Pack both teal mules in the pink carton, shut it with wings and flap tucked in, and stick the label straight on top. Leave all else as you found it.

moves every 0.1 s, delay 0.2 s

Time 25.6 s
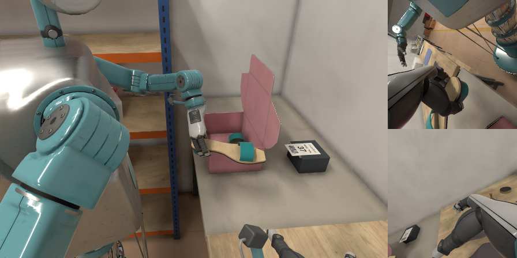C532 R545592310526539588594511468096t515488623i521606624m504606625e440589263 L508620417535593511502487599035t515478624i522428625m504429625e443588480

L507494517500478500500
L508493519500474500500
L510492521500472499500
L510492521500471499500
L510494521500471500500
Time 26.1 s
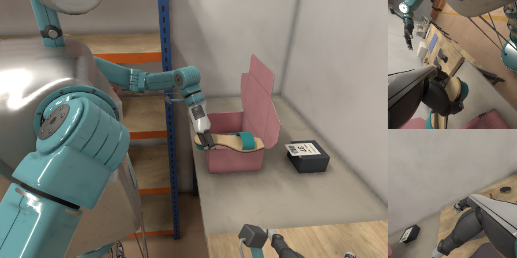C532 R545592310525539588594511468096t515488623i521606624m504606625e440589263 L511618424530593520474488596035t515478624i522428625m504430625e441588482

L511495521500472500500
L512498521500472500500
L513501521500472499500
L514504521500472500500
L515506521500471500500
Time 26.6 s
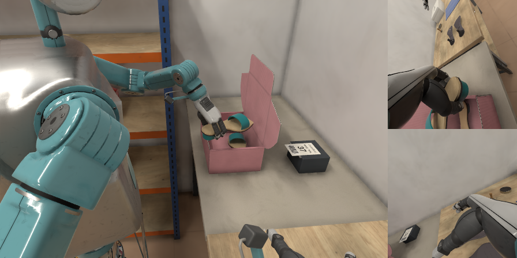C532 R545592310526539588594511468096t515488623i521606624m504606625e440589263 L516615435516594531430488571035t515478624i522428625m504430625e441588482

L516507521499471500500
L516509522499472500500
L516509522500472500500
L516509522500473500500
L514508518500477500500
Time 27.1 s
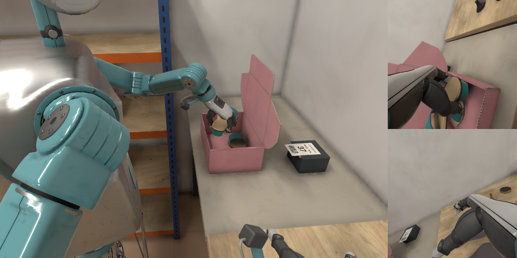C532 R545592310526539588594511468096t515488623i521606624m504606625e440589263 L523619447498594533404488527035t515478624i522428625m504430625e445590477

L510506514500482500500
L505503508500490499500
hold
L500500500
L500499499501500500500
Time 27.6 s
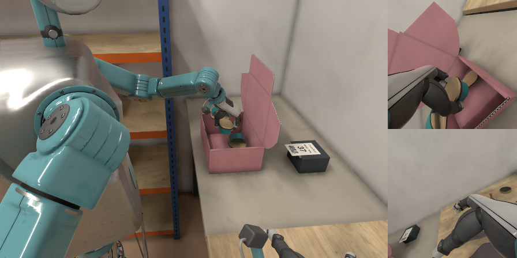C532 R545592310526539588594511468096t515488623i521606624m504606625e440589263 L529623455485595529401488490035t515478624i522428625m504430625e449591472

hold
hold
L500505500t504473493i498522494m501509497
L499512500
L498524500499500500500
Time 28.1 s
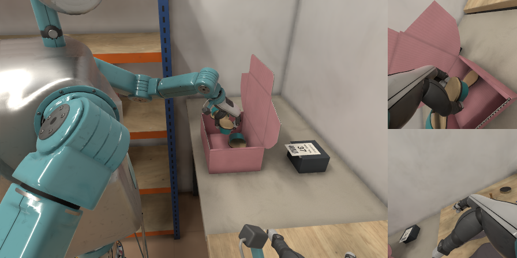C532 R545592310526539588594511468096t515488623i521606624m504606625e440589263 L529623455486594529401488490035t515478624i522428625m504430625e449591472

L497532500498500500500
L497538500
L497538500499500500500
L498536500
L499532500e494507497
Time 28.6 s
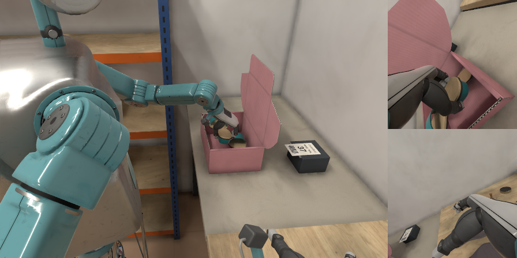C532 R545592310526539588594511468096t515488623i521606624m504606625e440589263 L528636455485595527401488490035t516478624i522428625m504430625e446596471

L500528500
L500524500
L500521500
L500519500
L499517499
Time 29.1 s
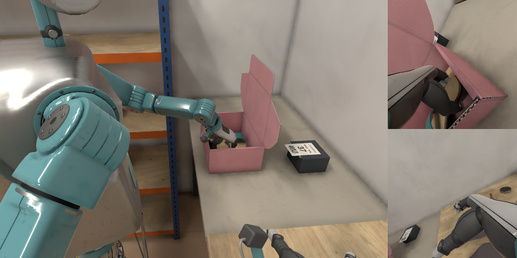C532 R545592310526539588594511468096t515488623i521606624m504606625e440589263 L527652455485595527401487490034t516478624i522428625m504430625e443600468

L500513500
L500507500
L500503500499500500500
hold
hold
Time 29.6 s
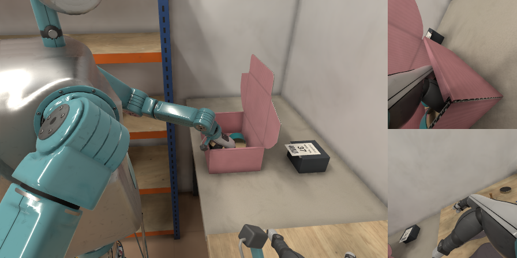C532 R545592310526539588594511468096t515488623i521606624m504606625e440589263 L527660455486595527401488490034t517478624i521428625m504431625e442602466

R501500507499497497500t500502501i500498501m500497500 L500500500501500500500t501479495i499517496m501505499
R503499516498492494500t500508501i500492501m500492500 L500499500502500500500t500493499i499506499m500502500
R506498528496487489500t500511501i500489501m500488500 L500499499503500500500t500501500i500499500m500499500
R509498537494482485500t500512500i500487500m500488500 L500498499t500501500i500499500
R509497542494479482500t500512500i500489500m500488500 L500492500t500501500i500498500m500498500
